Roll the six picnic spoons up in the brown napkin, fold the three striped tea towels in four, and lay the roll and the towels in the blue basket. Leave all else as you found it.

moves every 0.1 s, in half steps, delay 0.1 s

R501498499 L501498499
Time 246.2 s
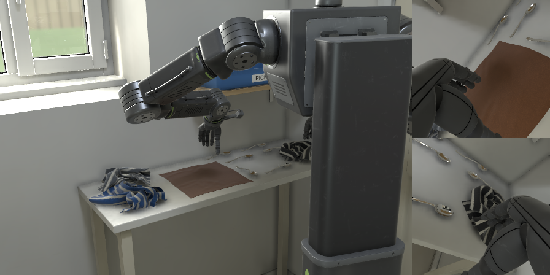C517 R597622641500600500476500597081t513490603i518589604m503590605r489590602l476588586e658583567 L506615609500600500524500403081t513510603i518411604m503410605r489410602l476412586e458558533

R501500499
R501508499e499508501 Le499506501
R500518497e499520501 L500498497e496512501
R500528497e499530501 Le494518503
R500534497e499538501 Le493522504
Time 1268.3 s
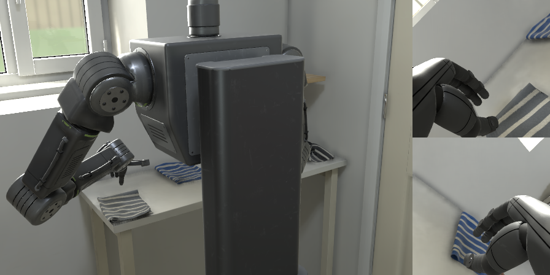C517 R475616600487595528462469587024t513521605i518558606m503558605r489558602l477560592e559602543 L432626574489593536525538411024t512479604i518442605m503442606r489442602l476440592e409594469

B503487492
L503498500 B506477485
B508468479
B510459474
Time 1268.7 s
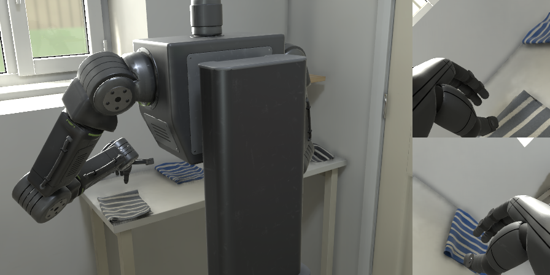C517 R481616604488595529464469588024t513521605i518558606m503558605r489558602l477560592e564602546 L437626579491592537523538410024t512479604i518442605m503442606r489442602l476440592e413594475

B512451469
B514445465
R503498497 B514440461
B515436459
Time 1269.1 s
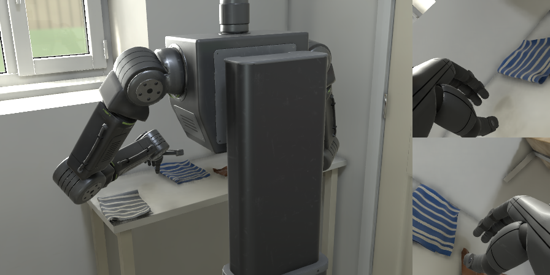C517 R508616621490595529472469591024t513521605i518558606m503558605r489558602l477560592e585602555 L462626600494593537515538409024t512479604i518442605m503442606r489442602l476440592e428594498

B515433457
B516431456
B516431456
B516433457
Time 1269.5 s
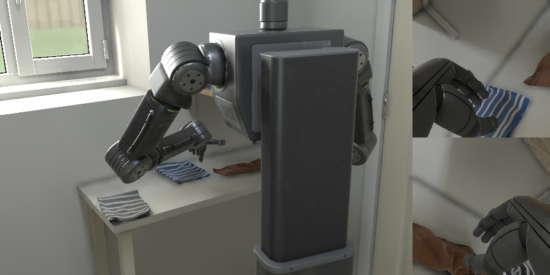C517 R547616639494595530483469594024t513521605i518558606m503558605r489558602l477560592e616602564 L500626624498593538504538407024t512479604i518442605m503442606r489442602l476440592e453594527

B514436459
B513440462
B513446466
B512453470
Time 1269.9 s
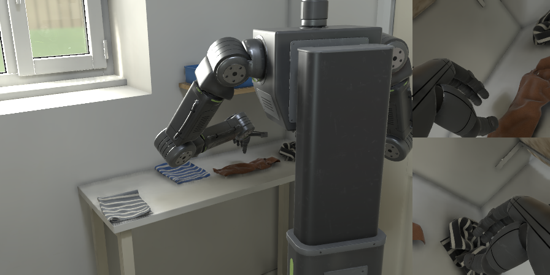C517 R589616653497595531495469595024t513521605i518558606m503558605r489558602l477560592e647602570 L539626643502593538492538408024t512479604i518442605m503442606r489442602l476440592e481594552

B510461474
B508469480
B505478486
B503488492
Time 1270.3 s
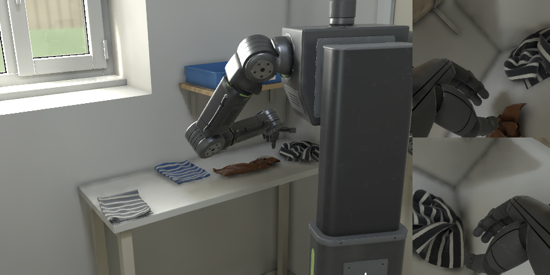C517 R615616659500595531502469595024t513521605i518558606m503558605r489558602l477560592e667602571 L566626653505593537485538409024t512479604i518442605m503442606r489442602l476440592e500594567

hold
hold
hold
hold
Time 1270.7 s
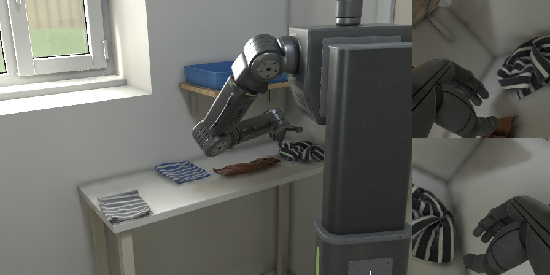C517 R620616659500595531503469595024t513521605i518558606m503558605r489558602l477560592e670602571 L570626654506593537484538409024t512479604i518442605m503442606r489442602l476440592e503594569

hold
hold
hold
hold
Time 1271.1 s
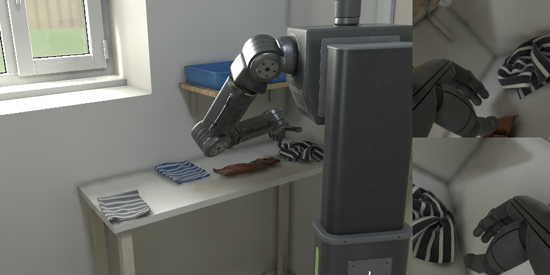C517 R620616659500595531503469595024t513521605i518558606m503558605r489558602l477560592e670602571 L570626655506593537484538409024t512479604i518442605m503442606r489442602l476440592e503594570

L507506519497504500500
L516514540496508501500t500501500m500499500
L522520556493510501500
L524524560491510503500r500499500
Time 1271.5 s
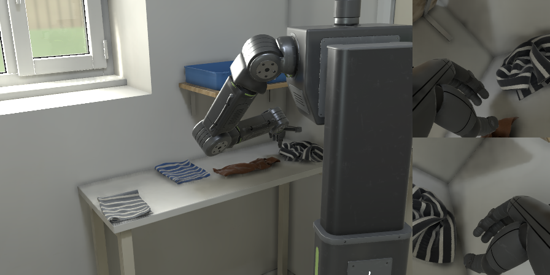C517 R620616659500595531503469595024t513521605i518558606m503558605r489558602l477560592e670602571 L571627657507593536482537409024t512479604i518442605m503442606r489442602l476440592e505594572

L524522560491512503500
L522522559491512503500l500499500
L521520557493512501500
L521522557492510500500
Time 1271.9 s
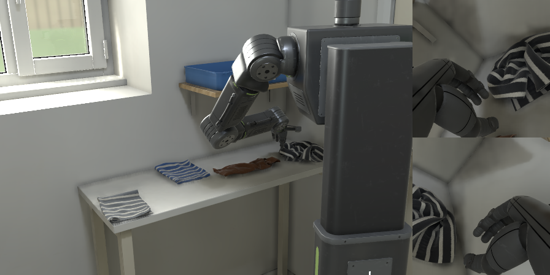C517 R620616659500595531503469595024t513521605i518558606m503558605r489558602l477560592e670602571 L575632668507595530475531408025t512480604i518442605m503442606r489441602l476440592e511591581

L520522556490508501500
L517522553489506503500
L514520550489506505500
L511522547489504505500
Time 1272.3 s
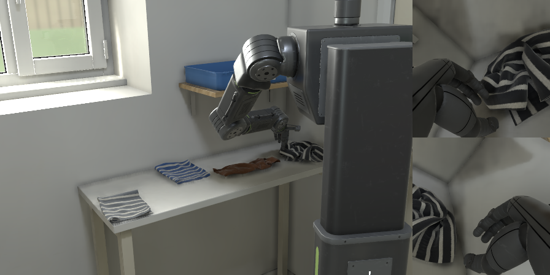C517 R620616659500595531503469595024t513521605i518558606m503558605r489558602l477560592e671602571 L578636678508597524470525408025t512480604i518442605m503442606r489441602l476439592e518587590

L511522544489504505500
L510522540490504504500
L508524531491502503500
L504526521
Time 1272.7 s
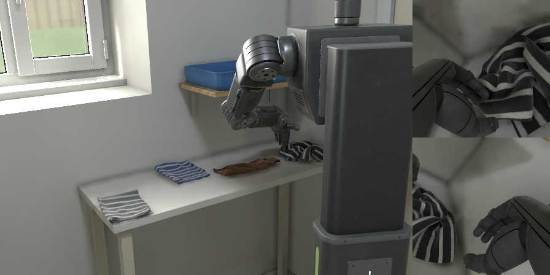C517 R620616659500595531503469595024t513521605i518558606m503558605r489558602l477560592e670602571 L580641686506598517467518407025t512480604i518442605m503442606r489441602l476439592e528581598

L501528513
L500528506
L501530501
L500528500
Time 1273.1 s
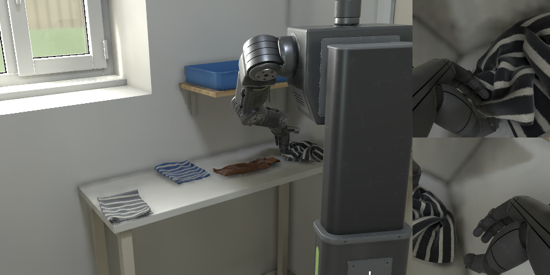C517 R620616659500595531503469595024t513521605i518558606m503558605r489558602l477560592e671602571 L581646690505599514466515407025t512480604i518442605m503442606r489441602l476439592e536579601

L500520497
L500508497
hold
hold
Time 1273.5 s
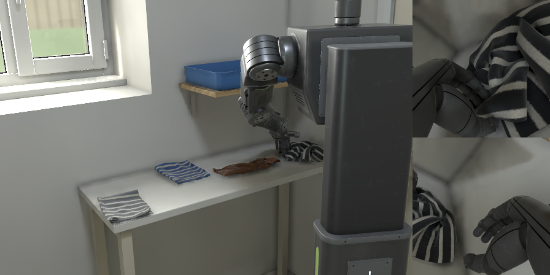C517 R620616659500595531503469595024t513521605i518558606m503558605r489558602l477560592e671602571 L581650690505599515467516407025t512480604i518442605m503442606r489441602l476439592e541579601

hold
hold
hold
L497496494
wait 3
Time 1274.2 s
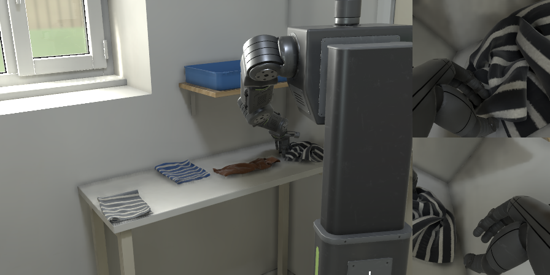C517 R620616659500595531503469595024t513521605i518558606m503558605r489558602l477560592e671602571 L581650690505599515466516407025t512480604i518442605m503442606r489441602l476439592e540579601

hold
Lt500499500i500501500m500501500r500502500l500502500
Lt501493499i500503500m500502499r500506500l500506500
Lt501487497i500506499m500504499r500506500
Lt501484495i500508498m500505498r500505500l501505500
Lt501486496i500507498m500505499r500503500l501503500
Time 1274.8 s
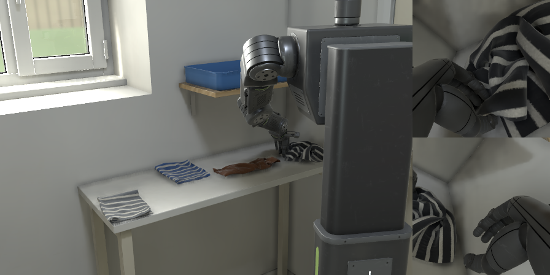C517 R620616659500595531503469595024t513521605i518558606m503558605r489558602l477560592e671602571 L581650690505599515467516407017t513474604i518445605m503444605r489446602l476444592e540579601

Lt501492498m500504499r500503500l500503500
Lt501495499i500504499m500503500
Lm500503500r500503500l500503500
Lt501495498i499505499m500503499
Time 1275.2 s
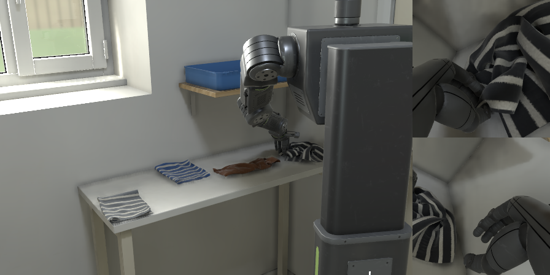C517 R620616659500595531503469595024t513521605i518558606m503558605r489558602l477560592e671602571 L581650690505599515467516407000t514463601i518450604m503449604r489450602l477449592e540579601

Lt501494498i499506499m500504499r500502500l500503500
L499500496t501493497m500504499r500502500
Lt501491497i500507498m500504499
Li500508497m500504499r500502500l500501500
Lt501492497i500507498l500502500
Lt501491496i500508497m500505498r500502500
Lt501489495i500509497
